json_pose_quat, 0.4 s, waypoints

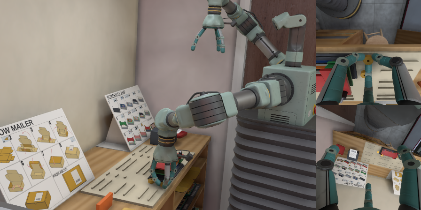R 382 2 512, 0 0 -100, 0 100 0, 142, tips 0 -82 147, 71 41 147, -71 41 147. L 341 426 26, 0 0 -100, -68 73 0, 20, tips 0 18 146, 15 -9 147, -15 -8 147. Base. Camera -282 1517 577, 51 -84 -20, -85 -53 6
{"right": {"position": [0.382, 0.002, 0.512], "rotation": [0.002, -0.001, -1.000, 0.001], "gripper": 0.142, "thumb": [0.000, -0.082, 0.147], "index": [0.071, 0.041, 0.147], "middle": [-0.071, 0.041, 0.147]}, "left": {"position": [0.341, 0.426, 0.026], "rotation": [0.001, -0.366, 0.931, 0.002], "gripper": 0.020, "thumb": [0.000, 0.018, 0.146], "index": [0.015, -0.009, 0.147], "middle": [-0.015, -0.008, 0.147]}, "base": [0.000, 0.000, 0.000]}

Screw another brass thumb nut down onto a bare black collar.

{"left": {"position": [0.341, 0.425, 0.032], "gripper": 0.005, "thumb": [0.000, 0.013, 0.144], "index": [0.007, -0.004, 0.143], "middle": [-0.008, -0.004, 0.143]}}
